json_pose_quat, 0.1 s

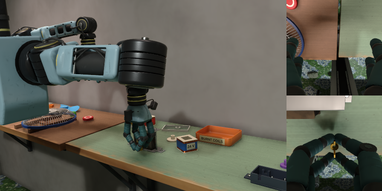R 312 -294 45, 0 0 -100, 0 -100 0, 0, tips 19 -6 131, 19 7 131, -19 7 131, -19 -6 130. L 440 79 226, 0 0 -100, 0 -100 0, 112, tips 19 66 131, 19 -66 131, -19 -66 131, -19 66 131. Base. Camera -332 -894 367, 73 65 -18, 65 -75 -6
{"right": {"position": [0.312, -0.294, 0.045], "rotation": [0.000, -1.000, 0.000, -0.001], "gripper": 0.000, "thumb": [0.019, -0.006, 0.131], "index": [0.019, 0.007, 0.131], "middle": [-0.019, 0.007, 0.131], "ring": [-0.019, -0.006, 0.130]}, "left": {"position": [0.440, 0.079, 0.226], "rotation": [0.001, -1.000, 0.000, 0.001], "gripper": 0.112, "thumb": [0.019, 0.066, 0.131], "index": [0.019, -0.066, 0.131], "middle": [-0.019, -0.066, 0.131], "ring": [-0.019, 0.066, 0.131]}, "base": [0.000, 0.000, 0.000]}

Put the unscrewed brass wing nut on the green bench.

{"right": {"position": [0.311, -0.294, 0.022], "rotation": [0.001, -1.000, 0.000, -0.001], "thumb": [0.019, 0.003, 0.126], "index": [0.019, -0.010, 0.122], "middle": [-0.019, -0.007, 0.124], "ring": [-0.019, 0.007, 0.123]}}
